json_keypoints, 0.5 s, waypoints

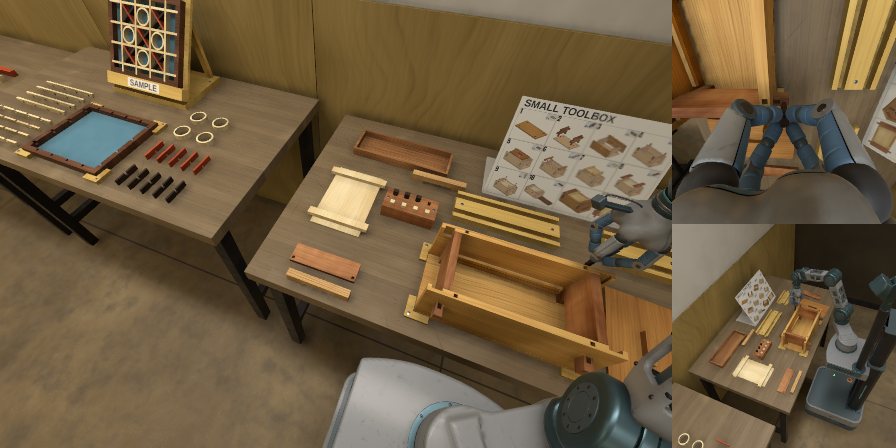R 536 -232 974, 1 1 -100, 71 -71 0, 14, tips 0 -16 156, 16 0 157, 0 17 156, -16 0 157. Base. Head 22 54. Camera 8 190 1544, 54 22 -81, 37 -93 0
{"arm": {"points": [535.6, -232.9, 1093.9, 524.4, -220.1, 973.9, 548.3, -244.1, 973.9], "thumb": [0.0, -15.7, 156.4], "index": [16.4, 0.0, 156.6], "middle": [0.0, 17.1, 156.3], "ring": [-16.2, 0.0, 156.8]}, "base": [0.0, 0.0, 0.000], "head": [0.383, 0.943]}

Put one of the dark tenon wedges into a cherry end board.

{"arm": {"points": [522.1, -228.9, 1087.8, 517.0, -224.1, 967.5, 531.2, -238.2, 968.0], "thumb": [0.0, -8.8, 152.8], "index": [3.0, 0.0, 150.0], "middle": [0.0, 5.3, 150.5], "ring": [-2.7, 0.0, 150.1]}}
